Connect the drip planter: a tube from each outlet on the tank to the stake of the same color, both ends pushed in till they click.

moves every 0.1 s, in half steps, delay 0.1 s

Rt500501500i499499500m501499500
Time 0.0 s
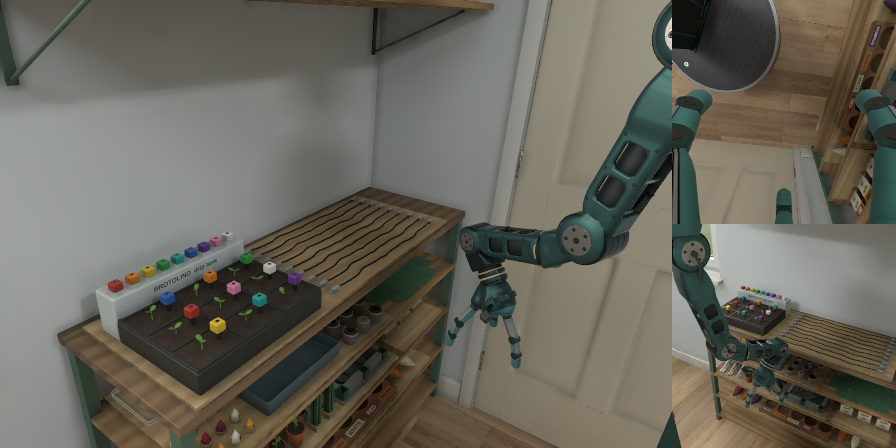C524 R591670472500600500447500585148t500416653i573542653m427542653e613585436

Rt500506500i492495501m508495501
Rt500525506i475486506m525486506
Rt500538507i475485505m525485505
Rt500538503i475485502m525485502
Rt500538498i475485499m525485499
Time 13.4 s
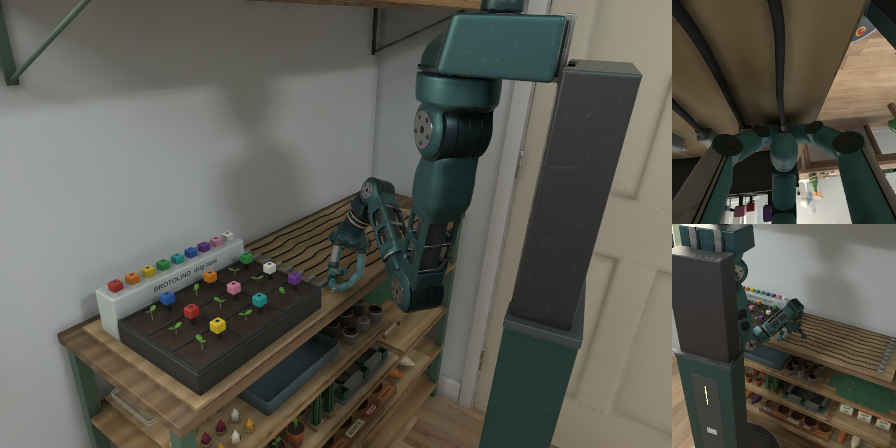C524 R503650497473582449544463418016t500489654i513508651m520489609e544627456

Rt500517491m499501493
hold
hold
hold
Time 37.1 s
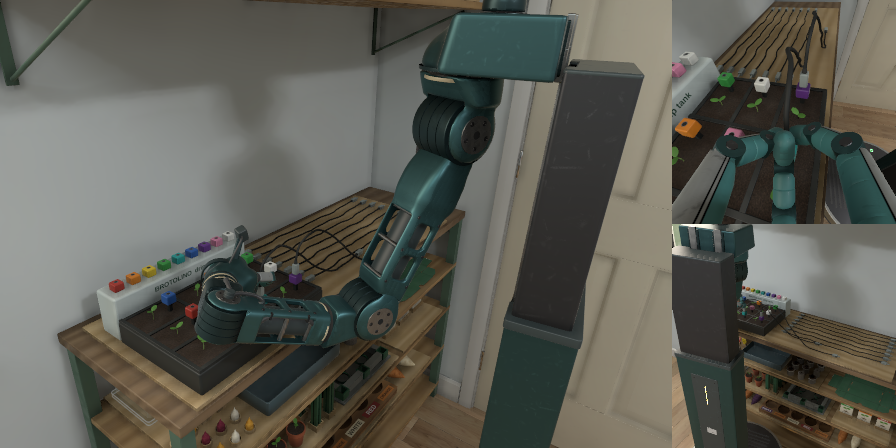C524 R463624452527550582570549447005t500493652i511507650m511494632e516619426

R504524498495502498500
hold
hold
R504516500
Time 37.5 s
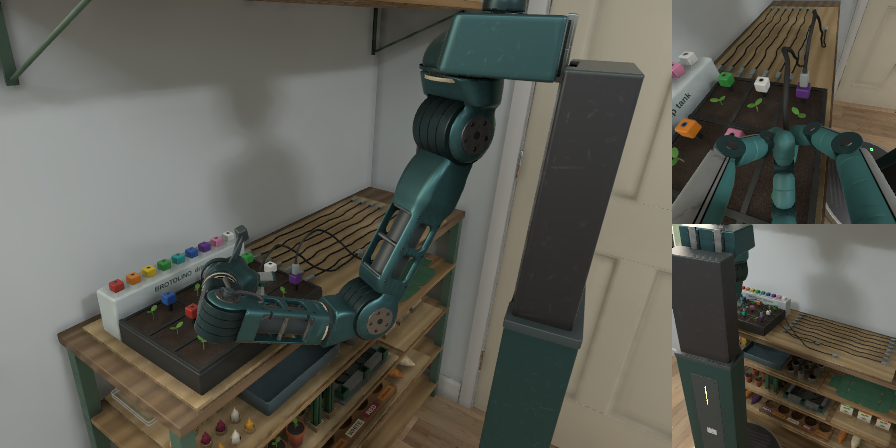C524 R463624452527550582569549447005t500493652i511507650m511494632e516619426

R503510501
R503502501
R503496501
R503496501
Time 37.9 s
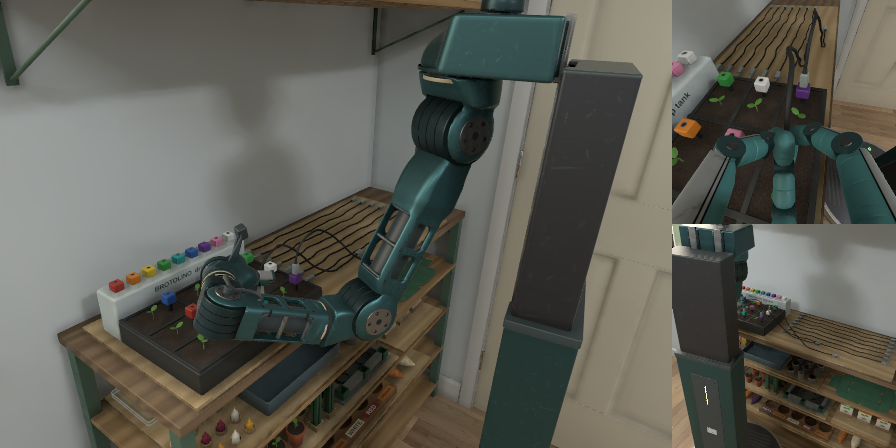C524 R463624452528551581570548446005t500494652i511506650m511494632e516619426

hold
hold
Rt500505495i500500497
R502498499t500484499i510506498
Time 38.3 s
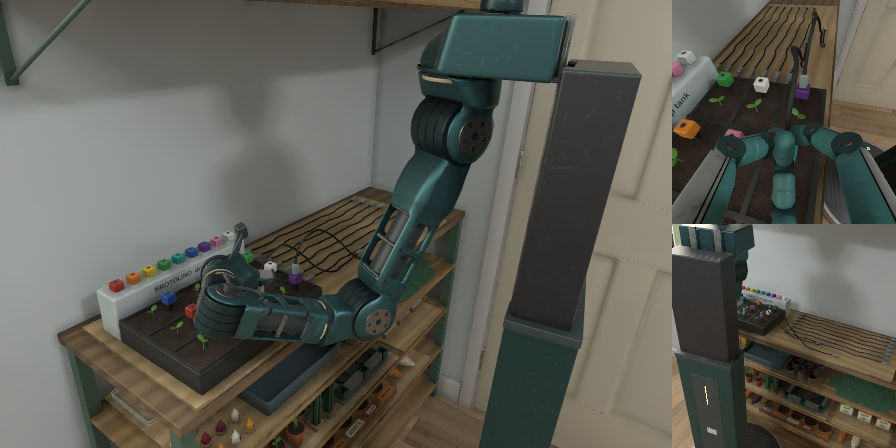C524 R463623452528551581570547446005t500494652i511506650m511494632e516619426

Rt500487497i510506498
Rt500484499i512507499
Rt500498502i504502503
Rt500503503i499499504
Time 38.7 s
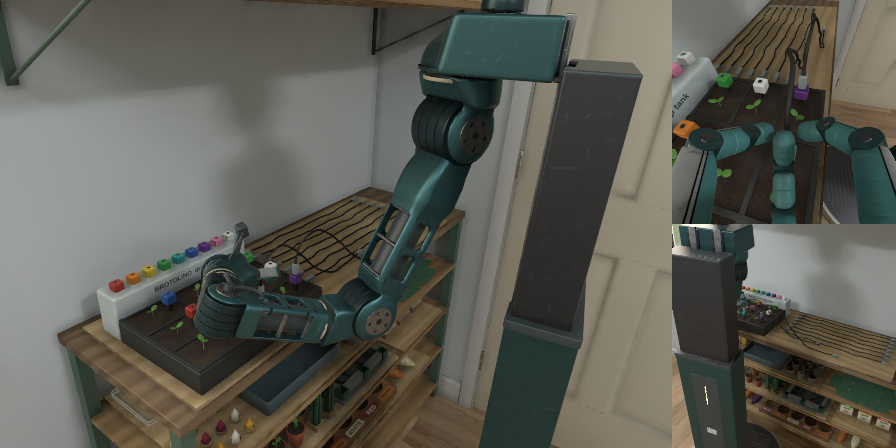C524 R464623452528551581570547446024t500478650i523513648m511494632e516619426

Rt500506502i496498503
Rt500505500
Rt500504499i498499501
Rt500502499
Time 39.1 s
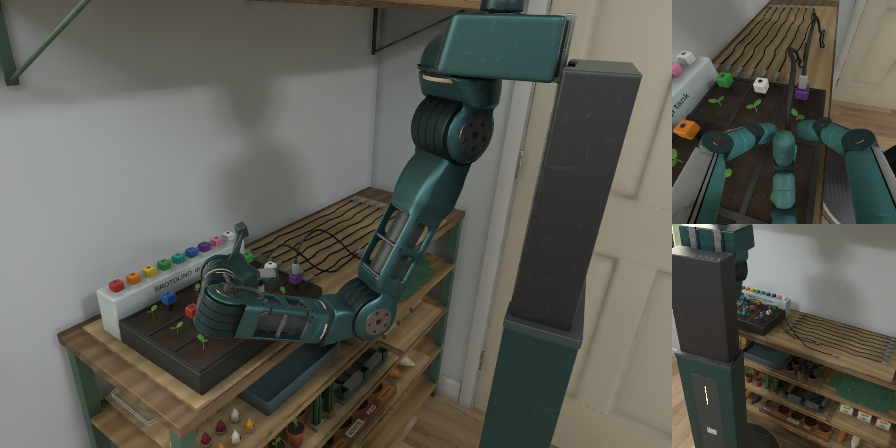C524 R464623452528551581570547446018t500484652i520511652m511494632e516619426

Rt500499500
hold
R497498499499500503500
R482480492493498509500
R463462489483498518500
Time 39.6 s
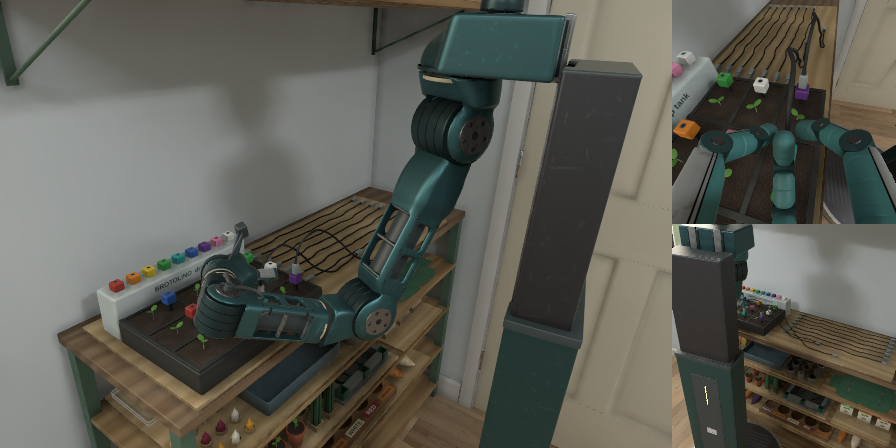C524 R463623452528552581570547446018t500484652i519511653m511494632e515619426

R450452510466498529500
R448450536453498539500
R467458550449494545500
R490466556450488546500
